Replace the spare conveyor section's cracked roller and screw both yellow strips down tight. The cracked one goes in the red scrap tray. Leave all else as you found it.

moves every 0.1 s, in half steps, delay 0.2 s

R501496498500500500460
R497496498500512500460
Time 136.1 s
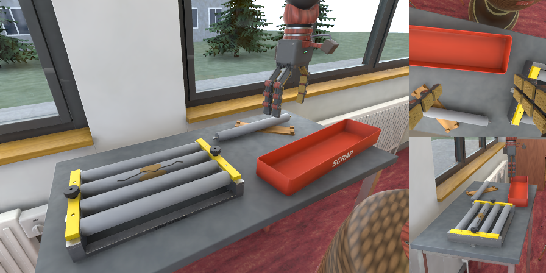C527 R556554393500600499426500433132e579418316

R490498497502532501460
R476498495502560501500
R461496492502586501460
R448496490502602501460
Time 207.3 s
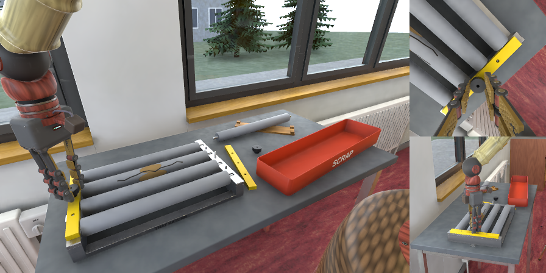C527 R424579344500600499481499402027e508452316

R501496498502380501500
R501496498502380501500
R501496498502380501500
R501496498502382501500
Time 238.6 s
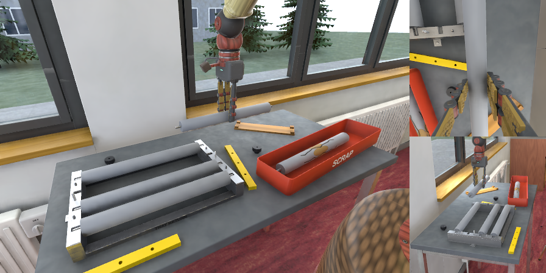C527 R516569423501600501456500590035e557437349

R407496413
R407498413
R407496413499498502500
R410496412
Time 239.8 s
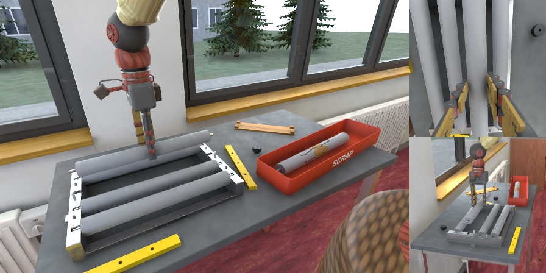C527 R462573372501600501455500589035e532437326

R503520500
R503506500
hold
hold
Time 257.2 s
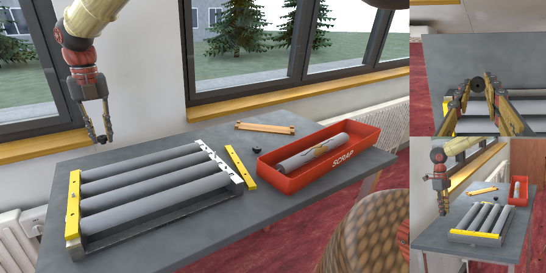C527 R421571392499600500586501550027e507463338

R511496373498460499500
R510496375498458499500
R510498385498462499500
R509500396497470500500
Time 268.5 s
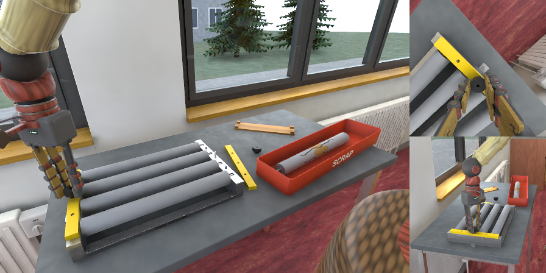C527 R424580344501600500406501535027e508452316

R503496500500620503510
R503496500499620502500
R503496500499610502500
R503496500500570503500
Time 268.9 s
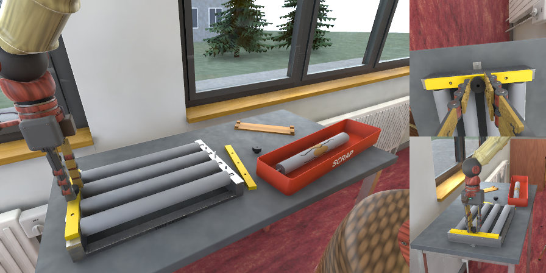C527 R424580344500600500480500598027e508452316

hold
R503496500500504500500
hold
hold
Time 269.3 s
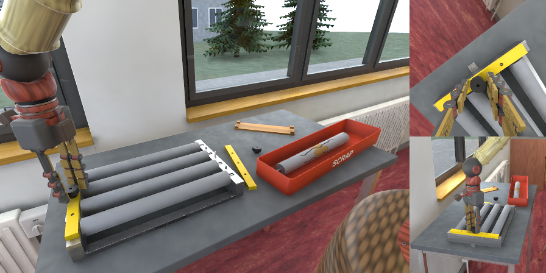C527 R424580344500600500511500599037e508452316

hold
R503496500500450500500
R503496500500400500500
R503496500500382500500
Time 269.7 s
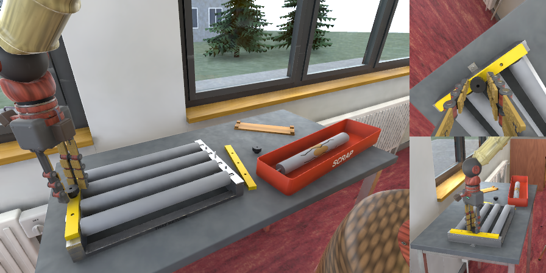C527 R424580344500600500507500600037e508452316

R504496501502380501500
R504496501502380501500
R503496500501380498500
R503496500501380498500
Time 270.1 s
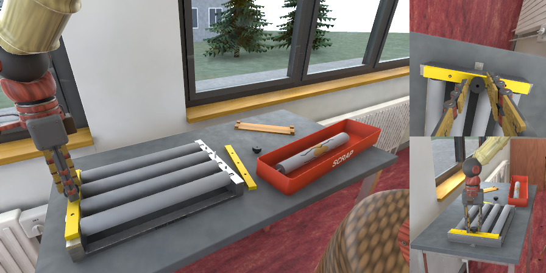C527 R424580344500600500427500568037e508452316

R503496500500382500500
R504496501500382500500
R503496500500380500500
R503496500500380500500
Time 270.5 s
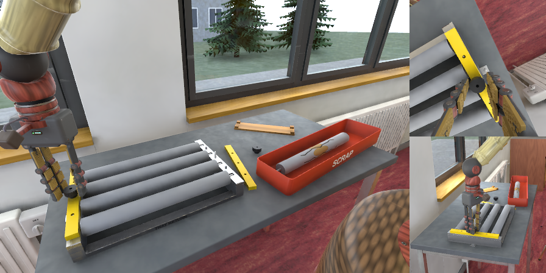C527 R424580344500600500403500475037e508452316

R503496500502382501500
R503496500502382501500
R503496500501380498500
R503496500501380498500
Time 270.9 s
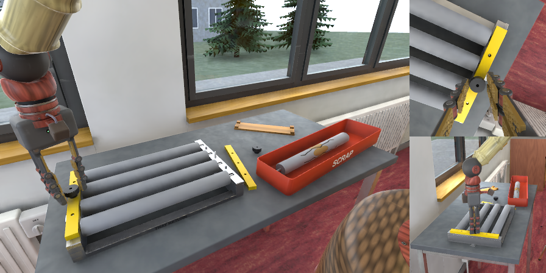C527 R424580344500600500459500409037e508452316

R503496500500382500500
R504496501502382501500
R504496501502380501500
R503496500500380500500
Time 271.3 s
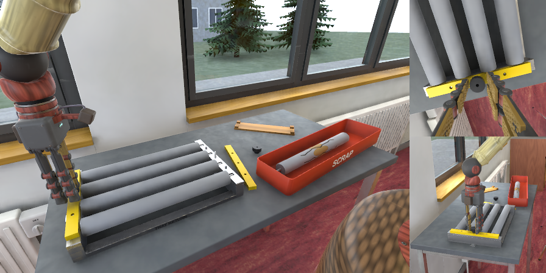C527 R424580344500600500536500407037e508452316

R503496500500382500500
R503496500502382501500
R503496500502380501500
R503496500503380500500
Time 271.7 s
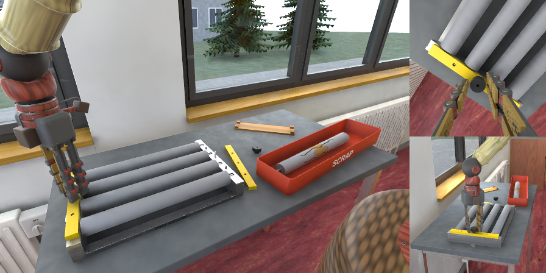C527 R424580344500600500595500470037e508452316

R503496500501380498483
R503496500500382500500
R502496501500390500500
R504496501500430500500
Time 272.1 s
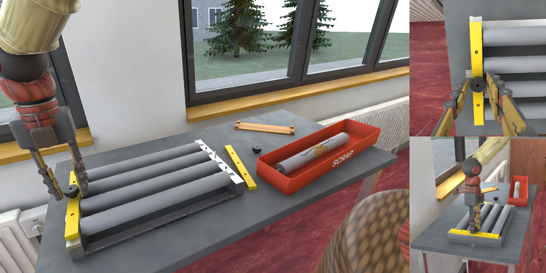C527 R424580344500600500583500556037e508452316

hold
hold
R504496498500500500500
hold
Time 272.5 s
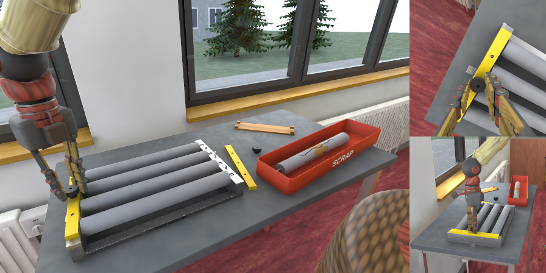C527 R424580344500600500552500585028e508452316

R504496498500500500490
hold
hold
R503496500500550500500
R503496500499600502500
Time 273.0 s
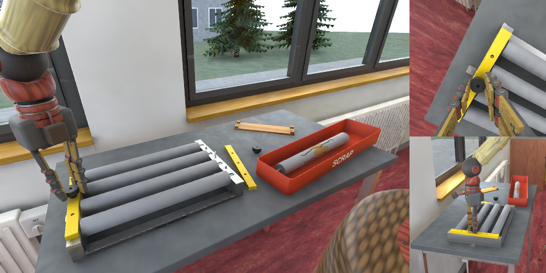C527 R424580344500600500552500585027e508452316

R503496500499618502500
R503496500499620502500
R503496500499620502500
R503496500499618502500
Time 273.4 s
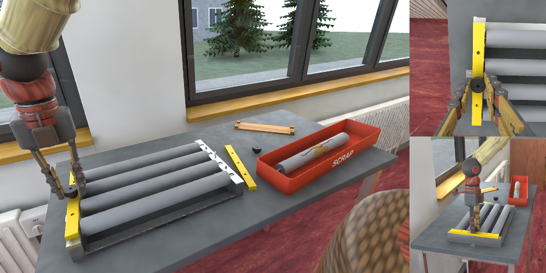C527 R424580344500600500591500542027e508452316

R503496500499618502500
R504496498499620502500
R504496498499620502500
R503496500499620502500
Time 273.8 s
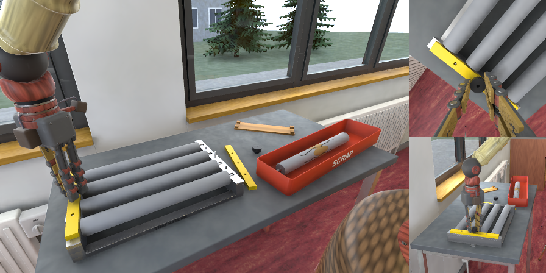C527 R424580344501600500589499455027e508452316

R503496500500620503500
R503496500500618503500
R501496498500618503500
R501496498500620503500
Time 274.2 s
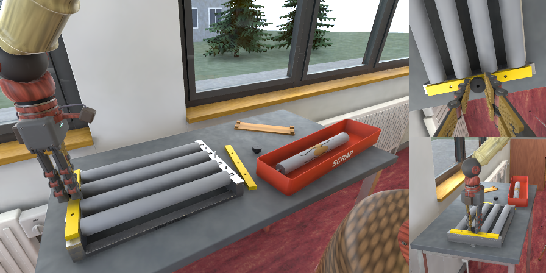C527 R424580344501600500520500402027e508452316

R501496498500620503500
R501496498500620503500
R501496498500620503500
R503496500499618502500
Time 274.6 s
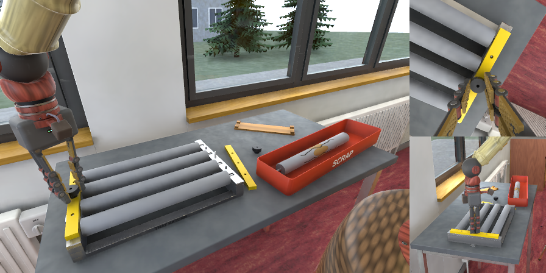C527 R424580344501600500428500431027e508452316

R503496500499618502500
R503496500500620503500
R503496500500620503500
R503496500500620503500
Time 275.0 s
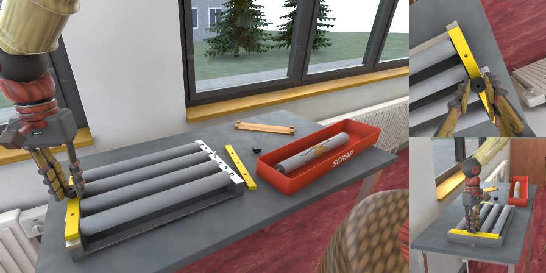C527 R424580344501600500400501502027e508452316

R503496500500618503500
R503496500499618502510
R503496500499620502500
R503496500500612503500
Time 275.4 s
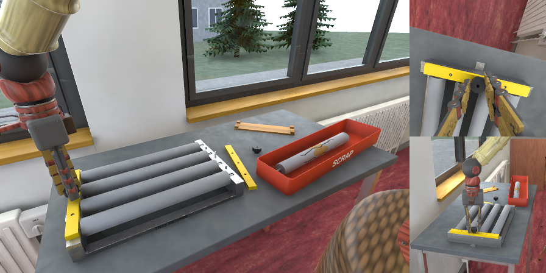C527 R424580344501600500448500586027e508452316

R503496500499570502500
hold
R502496501500504500500
hold
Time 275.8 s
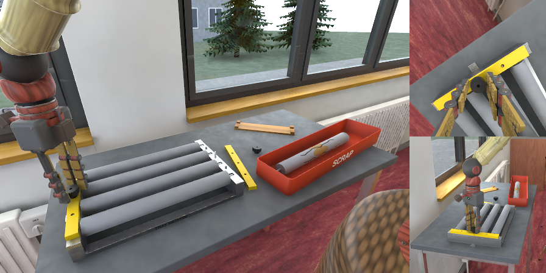C527 R424580344500600500511500599037e508452316

hold
hold
R504496501500448500500
R504496501502400501500
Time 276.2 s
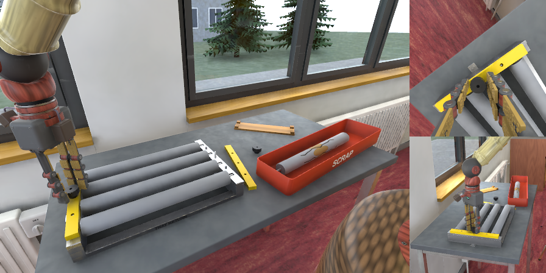C527 R424580344500600500511500599037e508452316

R503496500502382501500
R504496498500380500500
R503494500501380498500
R503496502501382498500
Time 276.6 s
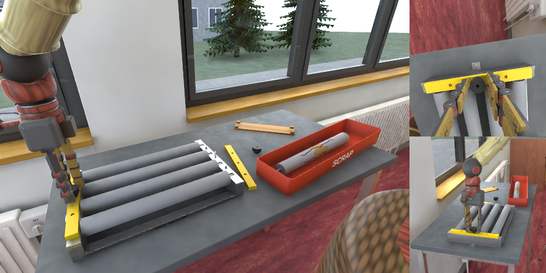C527 R424580344500600500454500589037e508452316

R503496500500382500500
R503496500500380500500
R503496500502380501500
R503496500500382500500
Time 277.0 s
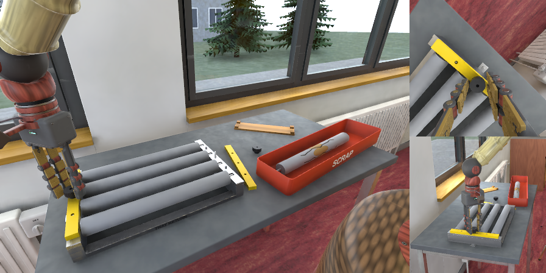C527 R424580344500600500402500519037e508452316

R504496501500382500500
R503496500500380500500
R503496500503380500500
R503496500502382501500
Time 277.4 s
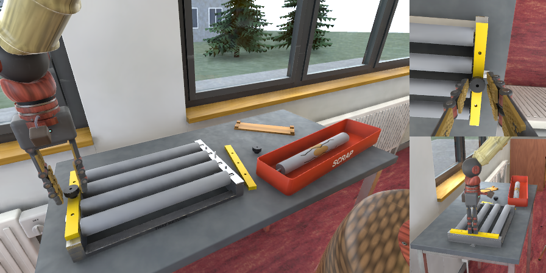C527 R424580344500600500432500427037e508452316

R503496500500382500500
R504496501501380498500
R503496500502380501500
R503496500502382501500
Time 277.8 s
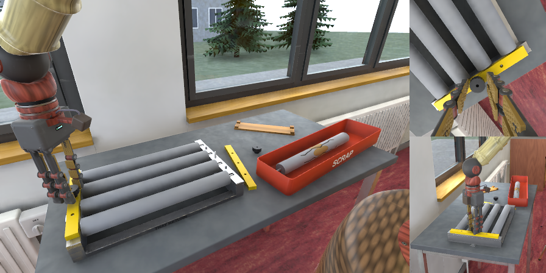C527 R424580344500600500503500400037e508452316

R503496500500382500500
R503496500501380498500
R503496500502380501500
R503496500502380501500
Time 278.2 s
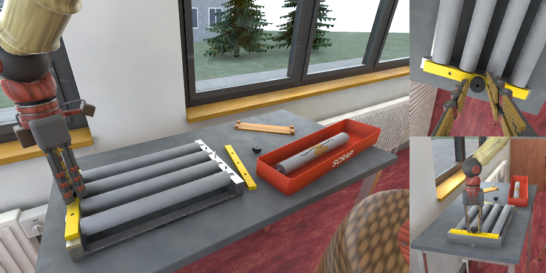C527 R424580344500600500580500440037e508452316

R504496501500382500500
R503496500501382498483
R503496500502380501500
R503496500500388500500
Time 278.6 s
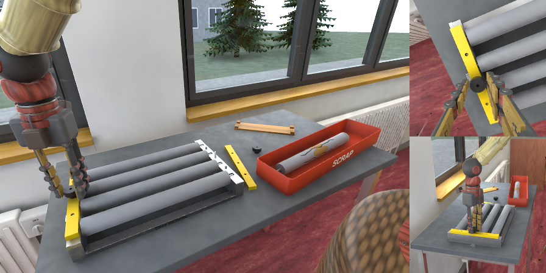C527 R424580344500600500593500536037e508452316

R504496501500432500500
R503496500500476500500
hold
hold
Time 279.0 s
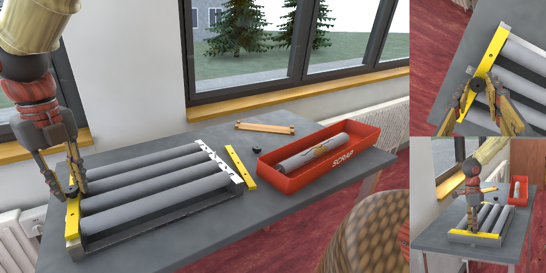C527 R424580344500600500553500585028e508452316

hold
R503496500500500500490
hold
hold
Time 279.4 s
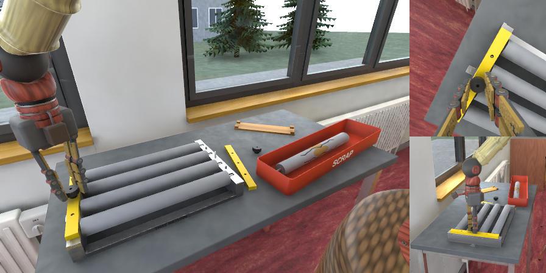C527 R424580344500600500552500585027e508452316

R503496500500550500500
R503496500500600500500
R503496500500618500500
R503496500499618502500
R503496500499620502500
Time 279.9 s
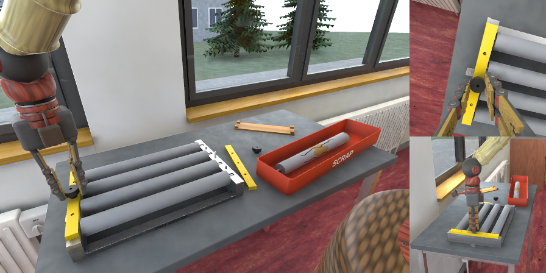C527 R424580344500600500586500552027e508452316

R503496500499620502500
R503496500499620502500
R503496500499618502500
R503496500499618502500
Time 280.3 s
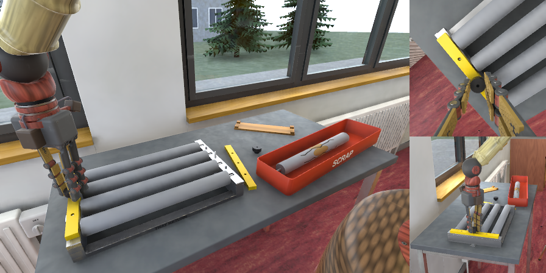C527 R424580344500600500597500476027e508452316

R503496500499620502500
R503496500499620502500
R503496500500620503500
R503496500500620503500
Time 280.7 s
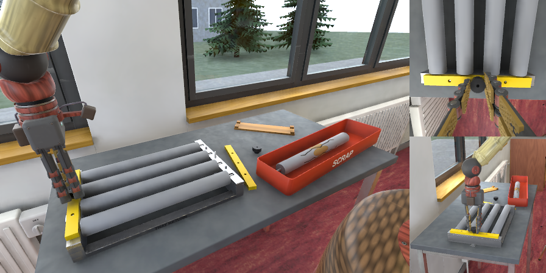C527 R424580344501600500542500409027e508453316

R503496500500618503500
R503496500500618503500
R503496500499620502500
R503496500499620502500
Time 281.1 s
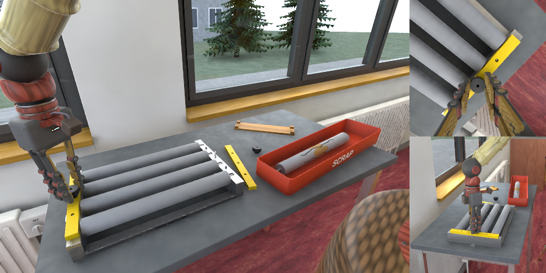C527 R424580344501600500445500416027e508452316

R503496500499618502500
R503496500500618503500
R503496500500620503500
R503496500500620503500
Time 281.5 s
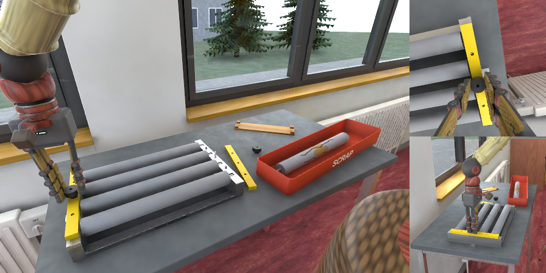C527 R424580344501600500402501480027e508453316

R503496500500620503500
R503496500500620503500
R503496500500618503510
R503496500500618503500
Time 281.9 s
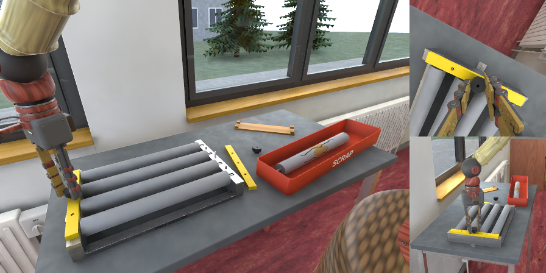C527 R424580344501600500423501564027e508453316

R503496500500612503500
R503496500500570503500
R503496500502524501500
hold
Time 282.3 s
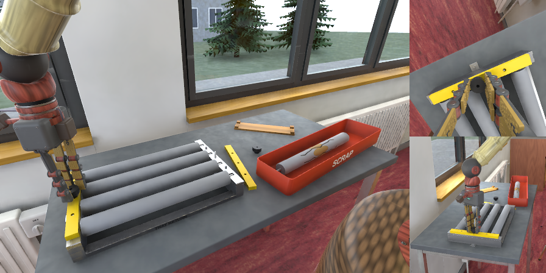C527 R424580344500600500500500600031e508452316

R503496500500500500500
hold
hold
hold
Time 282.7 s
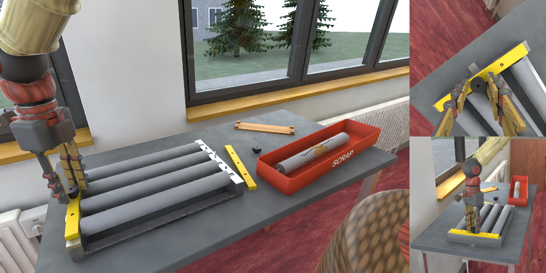C527 R424580344500600500511500599037e508452316

R503496500500450500500
R503496500500400500500
R502496501500382500500
R503496500502382501500
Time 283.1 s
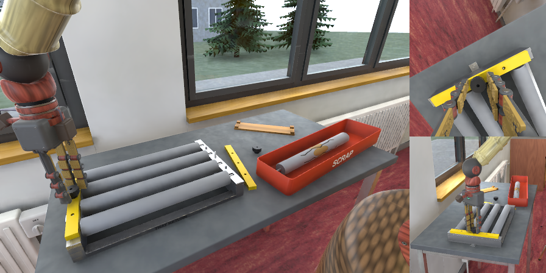C527 R424580344500600500475500597037e508452316

R504496501502380501500
R504496501500380500500
R503496500501382498500
R503496500501382498500
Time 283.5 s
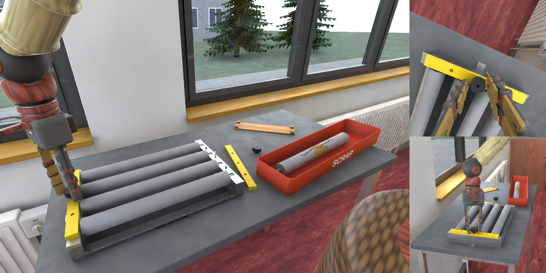C527 R424580344500600500409500540037e508452316

R503496500500380500500
R503496500500380500500
R503496500502382501500
R503496500502382501500
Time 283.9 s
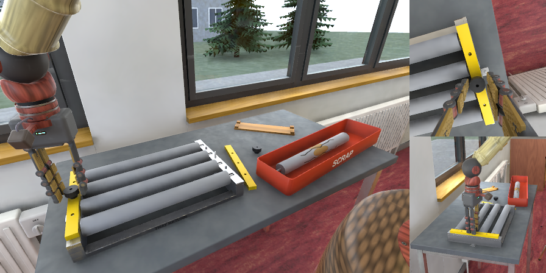C527 R424580344500600500411500454037e508452316

R503496500500380500500
R503496500501380498500
R503496500503380500500
R503496500500382500500
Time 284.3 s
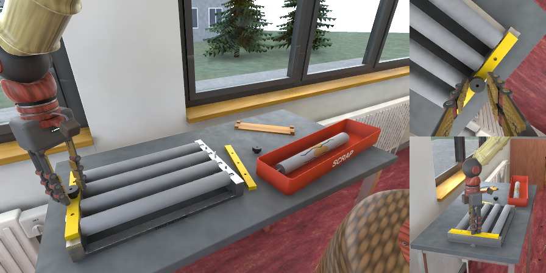C527 R424580344500600500470500405037e508452316

R504496501500382500500
R503496502502380501482
R503496500502380501500
R503496500501390498500
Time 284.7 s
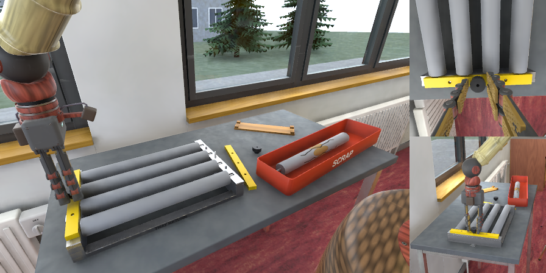C527 R424580344500600500556500417037e508452316

R503496500501432498500
R503496500500476500500
hold
R503496500
